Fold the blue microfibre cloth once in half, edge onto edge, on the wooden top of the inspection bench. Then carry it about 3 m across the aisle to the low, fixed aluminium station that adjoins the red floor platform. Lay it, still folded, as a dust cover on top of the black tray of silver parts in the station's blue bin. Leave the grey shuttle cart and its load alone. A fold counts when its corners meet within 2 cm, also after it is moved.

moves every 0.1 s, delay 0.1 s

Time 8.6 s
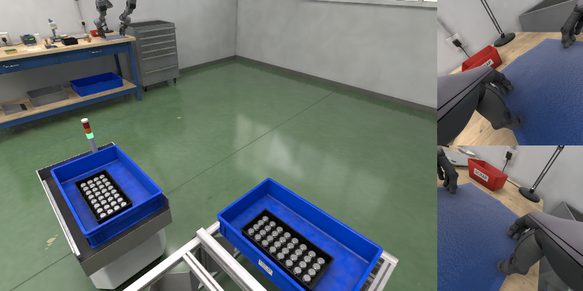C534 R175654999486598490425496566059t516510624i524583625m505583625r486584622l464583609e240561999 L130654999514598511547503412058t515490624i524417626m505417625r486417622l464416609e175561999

Rt499501500
Ri500499500m500499500r500499500l500499500 Lm500501500r500501500l500502500
Rt499505500i500495500m500496500r500496500l501495500 Lt499495500i500504500m500504500r500504500l501506500
Rm500495500r500495500 L501502498m500505500r500505500
Ri500495500r500495500l501495500 Li500505500r500505500l501506500
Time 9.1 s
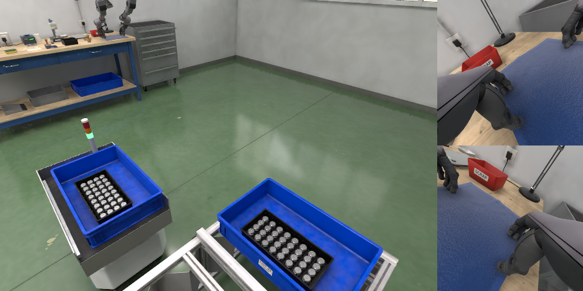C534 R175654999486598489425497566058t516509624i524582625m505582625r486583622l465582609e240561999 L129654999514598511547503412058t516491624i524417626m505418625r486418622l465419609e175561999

Rt500505500i500495500m500495500r500495500l501495500 Lt500495500i500505500m500505500r500505500l501506500
Ri500495500m500495500r500495500l501495500 Lt500495500i500505500r500505500l501506500
Rt500505500i500495500r500495500l501495500 L501503498i499506500m500504500r500505500l501505500
Rt500505500i500495500m500495500r500495500l501495500 Lt500495500i499506500m500504501r500505500l501505500
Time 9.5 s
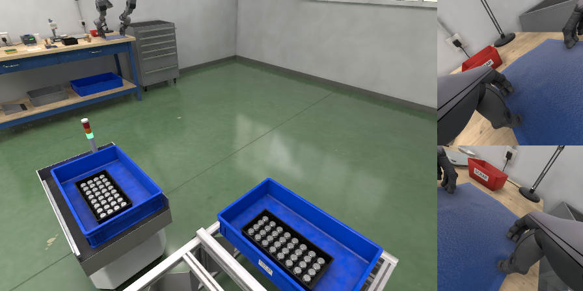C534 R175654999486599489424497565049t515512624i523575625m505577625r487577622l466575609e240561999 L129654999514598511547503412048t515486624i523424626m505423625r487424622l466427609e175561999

Rt499505500i500495500m500495500r500495500l501495500 Li499506500m500504501r500505500l501505500
Rt499505500i500496500r500495500l501495500 Lt500495500i499506500m500505500r500505500l501505500
Rt499505500i500496500m500495500r500495500l501495500 L502503497t499495500i499506500m500506500r500505500l501504500
Rt500506500i500496500m500495500r500495500l501495500 Lt499495500i499506500m500506500r500505500l501504500
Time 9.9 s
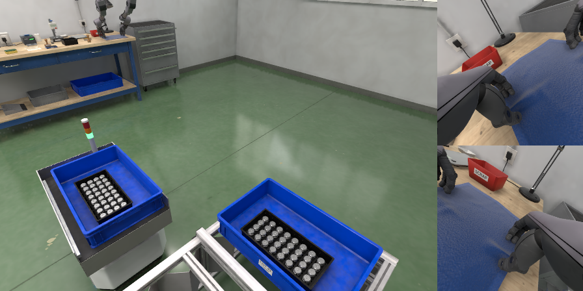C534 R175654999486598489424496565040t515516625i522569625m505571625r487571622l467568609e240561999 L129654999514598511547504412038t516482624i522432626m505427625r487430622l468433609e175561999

Rt500506500i500496500r500495500l501495500 Lt500495500i499507500m500505500r500505500l501504500
Rt500506500i500495500m500495500r500495500l501495500 Lt500494500i499507500m500505500r500505500l501504500
Rt500507500i500495500m500495500r500495500l501495500 Lt500494500i499507500m500505500r500505500l501504500
Rt500507500i500495500m500495500r500495500l501495500 Lt500494500i499507500m500505500r500505500l501504500
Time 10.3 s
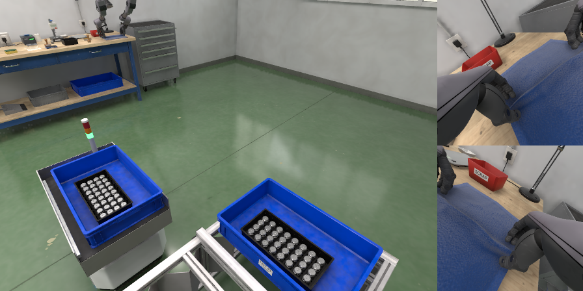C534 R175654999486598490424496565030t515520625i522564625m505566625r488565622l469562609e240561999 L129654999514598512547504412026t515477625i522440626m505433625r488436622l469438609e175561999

R502502498t500507500i500495500m500495500r500494500l501495500 Lt500494500i499507500m500505500r500505500l501504500
Rt499507499i500495500m500495500r501494500l501495500 Lt500494500i499508499m500505500r500505500l501504500
Rt499507499i500495500m500495500r501494500l501495500 Lt500493500i499508499m500505500r501506500l501504500
R502503499t500507500i500495500m500495500r501494500l501495500 Lt500493500m500505500r501506500l501504500
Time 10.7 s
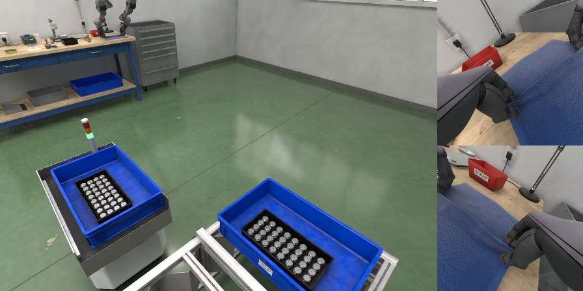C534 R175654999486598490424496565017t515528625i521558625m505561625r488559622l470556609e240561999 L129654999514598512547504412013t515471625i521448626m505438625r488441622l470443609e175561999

R502503499t500505500i500495500m500495500r501494499l501495500 L502504497t500493500i500504499m500505500r501506500l501504500
Rt500505500i499495500m500495500r501494499l501495500 Lt500491499m500506500r501506499l501505500
Rt500506500i499494500m500495500r501494500l501496500 Lt500496499m500506500r501506499l501505500
Rt500506500i499494499m500495500 L502503496i500502500m500506500r501506499l501504500
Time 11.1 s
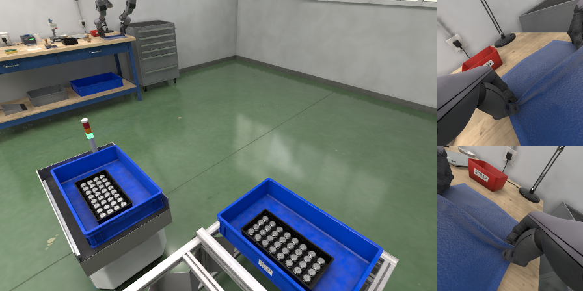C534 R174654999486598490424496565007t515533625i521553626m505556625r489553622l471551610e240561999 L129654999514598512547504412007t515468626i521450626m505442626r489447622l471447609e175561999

R503504498t500507500m500495500r500495500 Lm500506499
R503504498t500504499m500494500 L502504496m500507499
Ri500497499m500496500 Lm500507499
R504503497t501514496i499493497m500497498 Lt500493498i500502499m500501499
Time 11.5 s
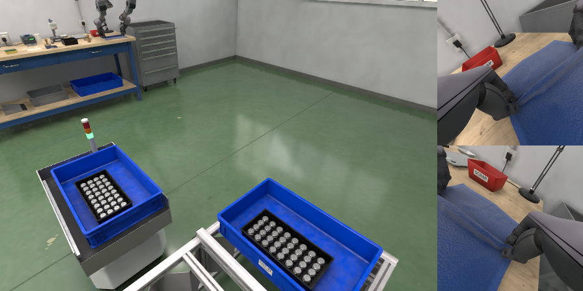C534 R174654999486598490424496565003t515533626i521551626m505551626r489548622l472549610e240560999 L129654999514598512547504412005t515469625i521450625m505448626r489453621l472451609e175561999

Rt502523493i499489496m500496497 Lt501483496i499507498m500503498
Rt503530489i499485494m500494496 Lt502475492i499511496m500505497
Lt503471489i499514494m500507496
hold
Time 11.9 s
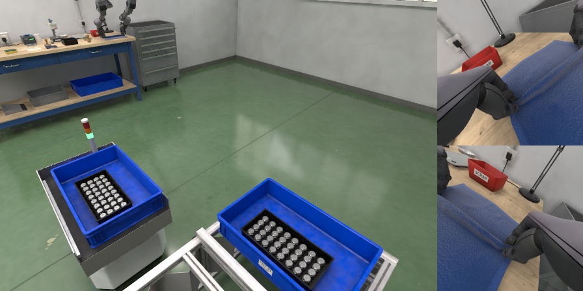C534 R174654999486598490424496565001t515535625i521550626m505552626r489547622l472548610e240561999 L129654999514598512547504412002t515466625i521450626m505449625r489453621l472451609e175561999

Lm500507497
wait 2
R503496499499500501500 L501496497500500500500
R502488500499499502500 L500488497501501499500
R501479501498499503500 L500479499503501498500
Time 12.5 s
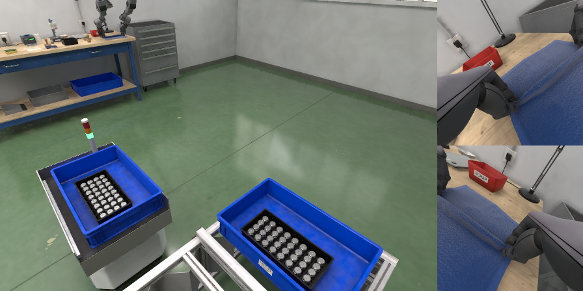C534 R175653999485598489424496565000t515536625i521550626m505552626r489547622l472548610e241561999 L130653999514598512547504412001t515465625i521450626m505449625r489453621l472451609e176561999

R497472504499499504500 L496472503504501498500
R496465507499499505500 L495465505504501499500
R495461508499499505500 L494460507504501499500
R492459512500499505500 L492460511505501499500
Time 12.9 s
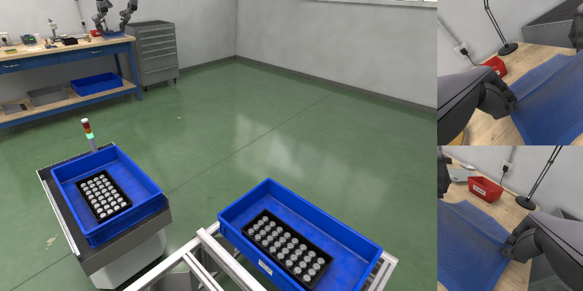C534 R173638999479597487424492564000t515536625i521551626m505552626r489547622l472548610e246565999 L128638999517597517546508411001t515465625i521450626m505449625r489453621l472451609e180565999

R490460513501499504500 L489460514505501500500
R488465515501500503500 L487465514503500501500
R488471515502500503500 L488470515502500501500
R488477514502500502500 L489476515502500501500
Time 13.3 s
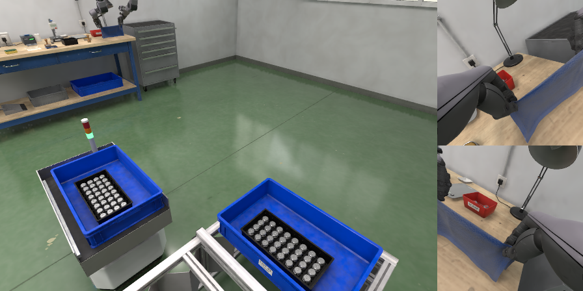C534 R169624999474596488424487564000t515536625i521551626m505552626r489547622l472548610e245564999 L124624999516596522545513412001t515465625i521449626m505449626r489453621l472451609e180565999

R490482512502501501500 L490483512502499502500
R493488509 L493489509
R496493506501500501500 L496493506501500501500
R498497503
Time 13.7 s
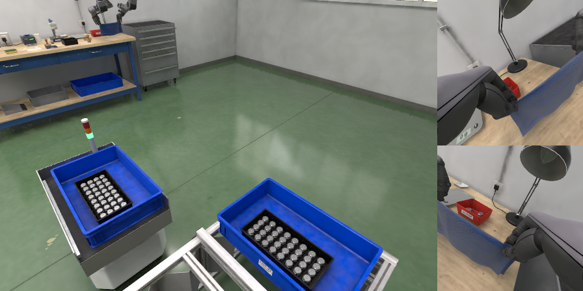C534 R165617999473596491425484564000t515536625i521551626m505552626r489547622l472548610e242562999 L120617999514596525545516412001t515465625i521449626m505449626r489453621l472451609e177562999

hold
hold
R500500500
hold
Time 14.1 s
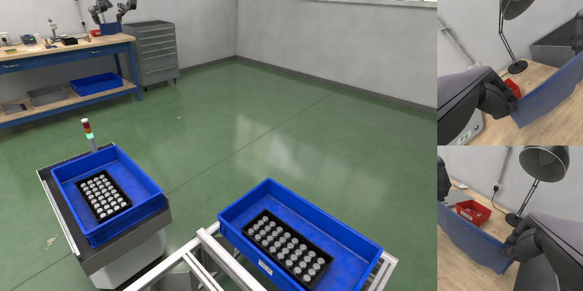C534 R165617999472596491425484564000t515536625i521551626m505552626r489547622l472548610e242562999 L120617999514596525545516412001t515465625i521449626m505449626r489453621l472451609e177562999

hold
hold
hold
hold
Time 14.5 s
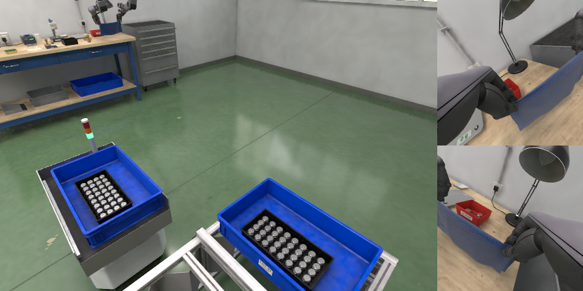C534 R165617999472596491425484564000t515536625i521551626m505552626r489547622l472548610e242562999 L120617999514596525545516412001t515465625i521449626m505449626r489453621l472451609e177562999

hold
hold
hold
hold
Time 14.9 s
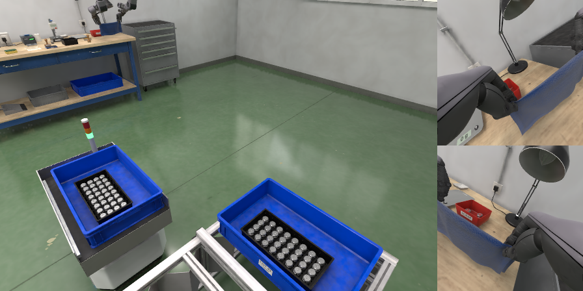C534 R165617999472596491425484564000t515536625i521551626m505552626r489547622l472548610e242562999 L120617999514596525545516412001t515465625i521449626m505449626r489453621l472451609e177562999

hold
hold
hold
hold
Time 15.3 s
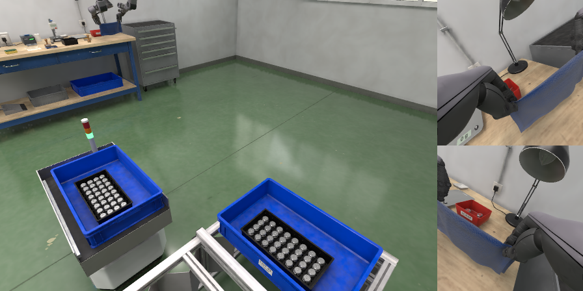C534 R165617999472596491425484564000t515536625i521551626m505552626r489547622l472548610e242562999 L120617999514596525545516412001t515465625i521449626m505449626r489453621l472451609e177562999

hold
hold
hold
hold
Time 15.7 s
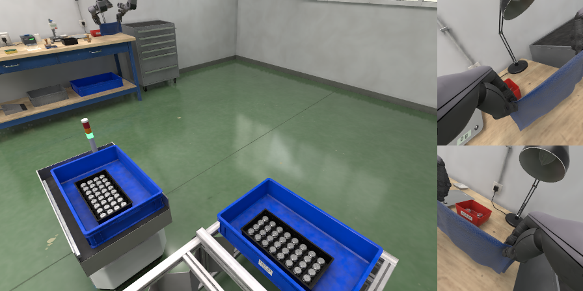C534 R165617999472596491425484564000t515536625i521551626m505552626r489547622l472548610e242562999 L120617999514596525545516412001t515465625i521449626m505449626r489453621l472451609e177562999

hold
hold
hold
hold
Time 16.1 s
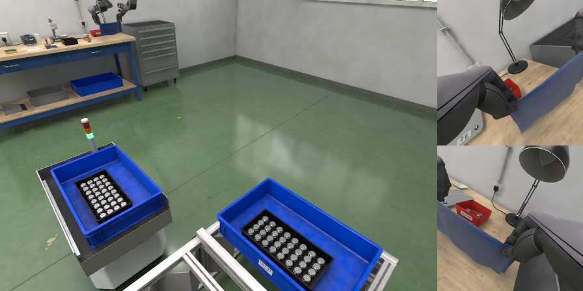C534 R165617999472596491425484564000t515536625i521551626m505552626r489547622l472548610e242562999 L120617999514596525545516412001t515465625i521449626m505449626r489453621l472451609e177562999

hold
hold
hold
R504503495501500501500 L504502495501500500500
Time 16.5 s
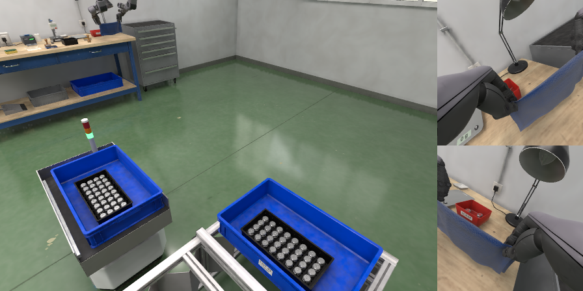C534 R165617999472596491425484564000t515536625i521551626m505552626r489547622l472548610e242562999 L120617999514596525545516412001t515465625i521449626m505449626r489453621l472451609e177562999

R509507489 L508506489502501500500
R513513483502499502500 L513514483503501500500
R513518483502499504500 L513519483504501501500
R513524483503499504500 L514524483504501502500
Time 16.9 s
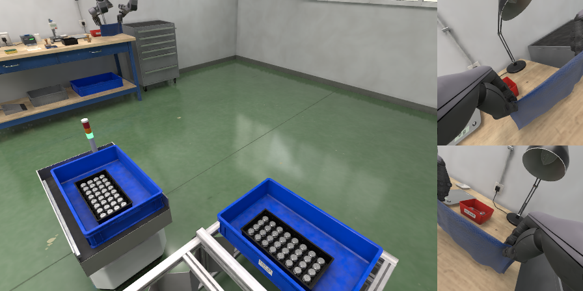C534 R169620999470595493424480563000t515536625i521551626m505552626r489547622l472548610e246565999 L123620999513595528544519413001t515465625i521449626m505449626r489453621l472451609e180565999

R513529483504499504500 L513529484504501503500
R513531483505500503500 L513532484504500504500
R513531483506501503500 L513532484504499505500
R513530483506501502500 L514530484504499505500
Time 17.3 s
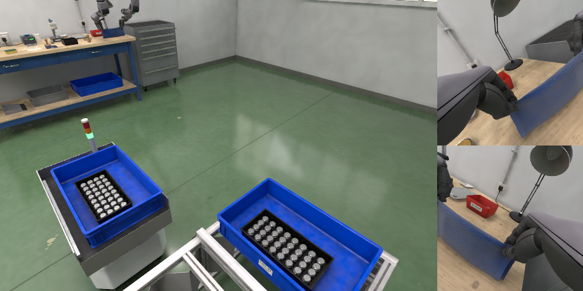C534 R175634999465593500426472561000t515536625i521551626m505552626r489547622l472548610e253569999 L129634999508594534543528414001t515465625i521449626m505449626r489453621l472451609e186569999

R514530482506501502500 L515529482503499506500
R514525481506501502500 L515525481503499506500
R516522480505501501500 L516522480503499505500m500507496
R515516481504501501500 L515516481503499504500
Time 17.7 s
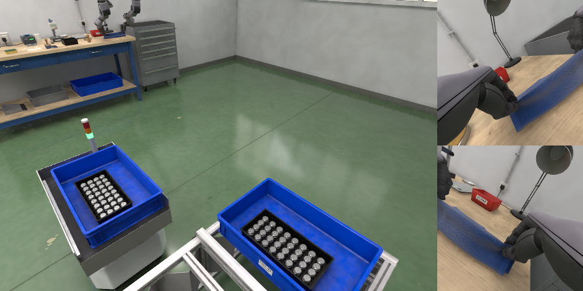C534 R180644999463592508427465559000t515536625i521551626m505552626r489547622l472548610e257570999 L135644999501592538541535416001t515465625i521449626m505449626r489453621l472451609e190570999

R513510484504500502500 L513510484502500503500
R510505487 L510505488502500501500
R507502491502500501500 L507502491501500501500t502475490
R503501495t502517493i499493497m500500498r499507501l499505501 L504501494t501484494i499507497m500500498r499493501l499494501
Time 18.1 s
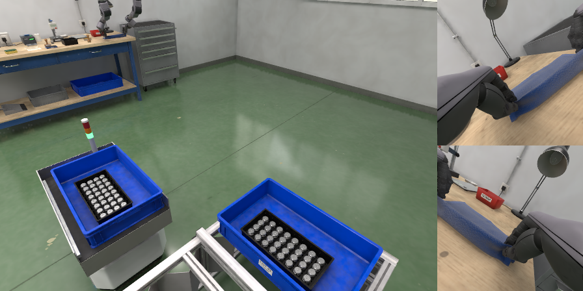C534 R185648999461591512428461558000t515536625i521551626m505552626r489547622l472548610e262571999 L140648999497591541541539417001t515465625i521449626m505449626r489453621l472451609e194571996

Rt500498498i501511501m500512500r499516501l497514501 Lt500502499i501490501m500488500r499486501l496482501
Rt500484499i502520500m500521500r498524501l494527500 Lt500515500i502480501m500483500r498478501l495478501
Rt500481500i502520500m500518500r498518500l496518500 Lt500518500i502478499m500479500l496479499
Ri502516498m500513499r499508499l498509499 Lt500516500r499491499l498489499
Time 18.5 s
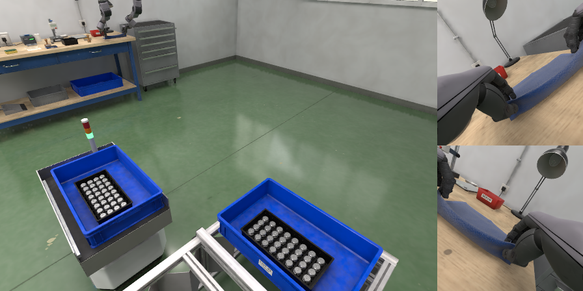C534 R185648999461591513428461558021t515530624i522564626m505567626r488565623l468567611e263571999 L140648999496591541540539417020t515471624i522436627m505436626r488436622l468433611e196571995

Rt500493500i501507499m500505500r499506499l499504499 Lt500506500i501493499m500493500r499492499l499495499
Rt500499500m500502500
hold
Ri500499500
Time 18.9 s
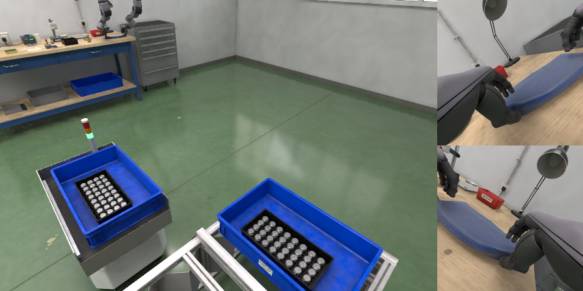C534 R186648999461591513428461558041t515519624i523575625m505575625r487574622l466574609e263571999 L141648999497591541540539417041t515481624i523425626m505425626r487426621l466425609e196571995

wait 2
L500501500
R500501500
hold
R500497500498499499500 L500497501499501498500
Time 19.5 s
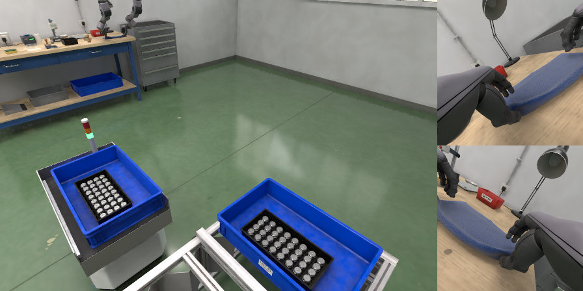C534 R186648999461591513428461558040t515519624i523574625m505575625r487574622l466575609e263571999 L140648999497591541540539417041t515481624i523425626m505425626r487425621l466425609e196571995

R500493501495499498500 L499493501498501496500
R499490502493498497500 L498490502496502494500
R499489502491498496500 L499489501494502492500
R498486503489498495500 L498486503493502490500
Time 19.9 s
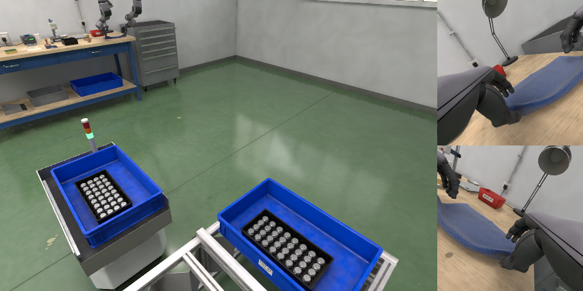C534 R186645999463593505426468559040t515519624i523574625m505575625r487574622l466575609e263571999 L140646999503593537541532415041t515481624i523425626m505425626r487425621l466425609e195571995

R498484503488498494500 L497484503492502490500
R497484504488498494500 L496484504491502490500
R497486505489499494500 L496486503491501491500
R497489505491499494500 L496488504493501493500
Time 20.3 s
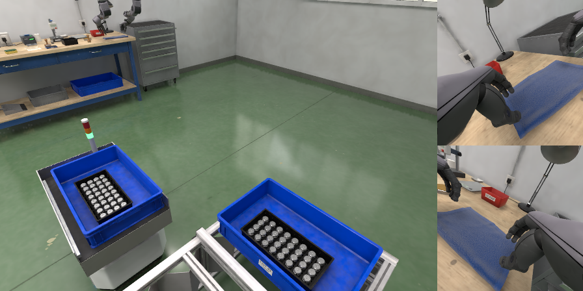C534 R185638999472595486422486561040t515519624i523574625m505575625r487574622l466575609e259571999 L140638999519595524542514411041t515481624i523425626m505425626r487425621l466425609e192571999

R497492503493499496500 L498492503494501495500
R498495502 L498495502
R500498501499500499500 L500499501499500499500
hold
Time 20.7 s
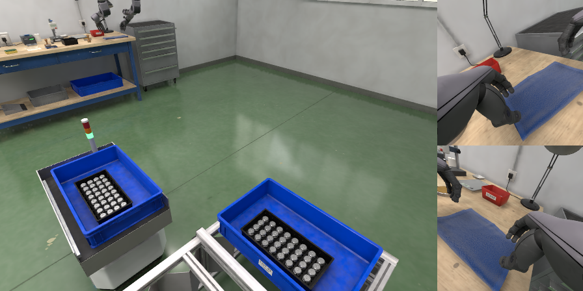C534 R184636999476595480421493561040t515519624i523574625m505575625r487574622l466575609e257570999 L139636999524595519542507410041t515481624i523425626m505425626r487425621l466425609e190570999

L500500500
Lt500501500i500499500m500499500r500499500l500499500
L499501503499500500500t500505500i500496500m500495500r500496500l499495500
L497503506t500508500i501492500m500492500r499492500l498492500
L496504509499500500500t500510500i501490500m500490500r499490500l498491500
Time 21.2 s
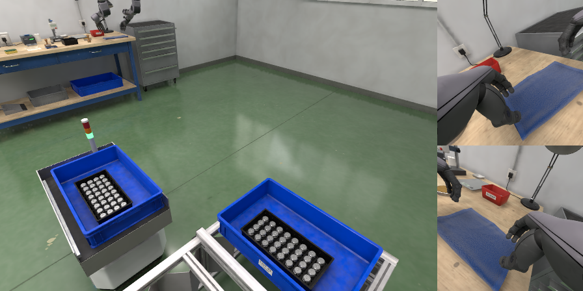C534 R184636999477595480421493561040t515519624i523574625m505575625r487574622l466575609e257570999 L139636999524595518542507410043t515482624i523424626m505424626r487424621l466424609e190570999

L496505510499500500500t500511500i501489500m500489500r499489500l498491500
L496505511498500501500t500512500i501489500m500489500r499489500l498491499
R500500500 L496506511t500512500i501489500m500489500r499489500l498492498
L496507511498500501500t500512500i501489500m500489500r499489500l498491496
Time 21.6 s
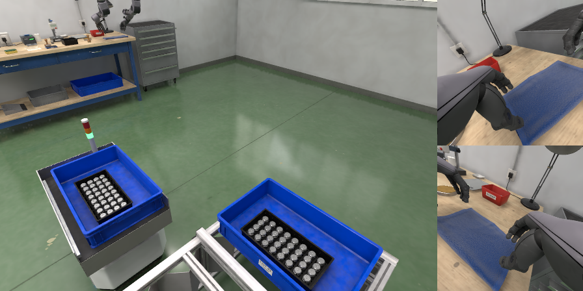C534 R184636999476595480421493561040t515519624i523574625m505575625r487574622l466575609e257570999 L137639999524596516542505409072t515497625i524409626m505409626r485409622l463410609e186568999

L495508510t500511499i501491499m500489499r499491500l498491496
L496509510498500501500t500510498i501493499m500489499r499493500l498491496
L496509509498500501500i501494499r499494500
L497510508498499501500r500495500l499496498
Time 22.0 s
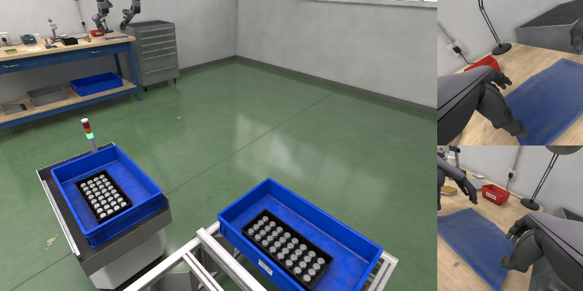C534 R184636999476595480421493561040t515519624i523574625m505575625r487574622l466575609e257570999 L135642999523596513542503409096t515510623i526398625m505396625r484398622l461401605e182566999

L497511507498499502500t500501500
L498512506498500502500
L498512505498500502500
L498510503498500502500
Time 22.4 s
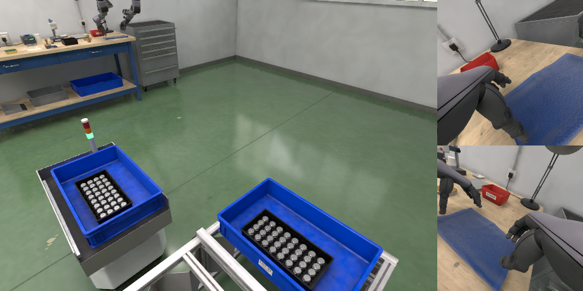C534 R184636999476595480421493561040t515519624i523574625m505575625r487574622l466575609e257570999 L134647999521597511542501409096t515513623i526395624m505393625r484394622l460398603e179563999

L500509502498500502500
L500507500
L500505500499500501500
hold
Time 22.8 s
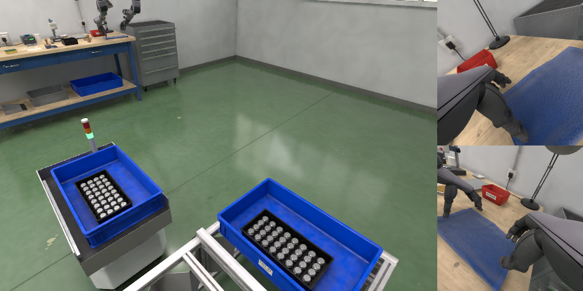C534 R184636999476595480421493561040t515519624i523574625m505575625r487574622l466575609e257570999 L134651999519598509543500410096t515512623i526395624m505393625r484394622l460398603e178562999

hold
hold
hold
L500503500
L500505500
